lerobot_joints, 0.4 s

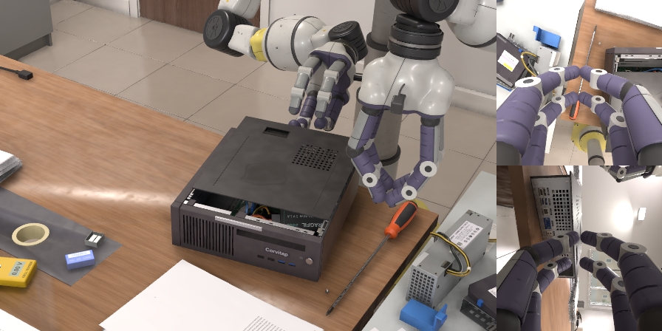R joints 29 7 -73 110 -44 -69 67, 681 162 114, 95 29 -9, 9 2 100, 0, tips 29 -11 235, 29 15 234, -29 12 235, -29 -30 235. L joints 77 38 -60 72 -115 100 -47, 908 476 184, 17 5 -98, 29 -96 0, 0, tips 29 12 234, 29 -10 234, -29 -13 234, -29 10 234. Torso joints 590. Camera 1924 924 930, -67 -50 -55, -61 79 2
{"right_j1.pos": 29.2, "right_j2.pos": 7.0, "right_j3.pos": -72.9, "right_j4.pos": 109.9, "right_j5.pos": -44.3, "right_j6.pos": -68.8, "right_j7.pos": 66.8, "right_grip.pos": 0, "right_thumb_x.pos": 29.4, "right_thumb_y.pos": -10.8, "right_thumb_z.pos": 234.6, "right_index_x.pos": 29.5, "right_index_y.pos": 15.2, "right_index_z.pos": 234.3, "right_middle_x.pos": -29.5, "right_middle_y.pos": 12.3, "right_middle_z.pos": 234.6, "right_ring_x.pos": -29.5, "right_ring_y.pos": -30.1, "right_ring_z.pos": 234.8, "left_j1.pos": 77.3, "left_j2.pos": 37.7, "left_j3.pos": -59.6, "left_j4.pos": 71.5, "left_j5.pos": -114.9, "left_j6.pos": 100.4, "left_j7.pos": -46.6, "left_grip.pos": 0, "left_thumb_x.pos": 29.2, "left_thumb_y.pos": 12.2, "left_thumb_z.pos": 234.0, "left_index_x.pos": 29.5, "left_index_y.pos": -10.4, "left_index_z.pos": 234.4, "left_middle_x.pos": -29.5, "left_middle_y.pos": -12.8, "left_middle_z.pos": 234.1, "left_ring_x.pos": -29.5, "left_ring_y.pos": 9.8, "left_ring_z.pos": 234.2, "t1.pos": 589.8}

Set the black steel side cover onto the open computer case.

{"right_j1.pos": 30.2, "right_j2.pos": 5.4, "right_j3.pos": -70.3, "right_j4.pos": 112.1, "right_j5.pos": -35.2, "right_j6.pos": -73.2, "right_j7.pos": 60.1, "right_grip.pos": 0, "right_thumb_x.pos": 29.4, "right_thumb_y.pos": -9.1, "right_thumb_z.pos": 234.5, "right_index_x.pos": 29.5, "right_index_y.pos": 9.2, "right_index_z.pos": 234.5, "right_middle_x.pos": -29.5, "right_middle_y.pos": 8.8, "right_middle_z.pos": 234.6, "right_ring_x.pos": -29.5, "right_ring_y.pos": -20.4, "right_ring_z.pos": 234.8, "left_j1.pos": 77.4, "left_j2.pos": 37.7, "left_j3.pos": -59.6, "left_j4.pos": 71.5, "left_j5.pos": -114.9, "left_j6.pos": 100.4, "left_j7.pos": -46.6, "left_grip.pos": 0, "left_thumb_x.pos": 29.2, "left_thumb_y.pos": 10.4, "left_thumb_z.pos": 233.1, "left_index_x.pos": 29.5, "left_index_y.pos": -7.8, "left_index_z.pos": 233.4, "left_middle_x.pos": -29.5, "left_middle_y.pos": -9.2, "left_middle_z.pos": 232.5, "left_ring_x.pos": -29.5, "left_ring_y.pos": 7.0, "left_ring_z.pos": 233.1, "t1.pos": 589.9}
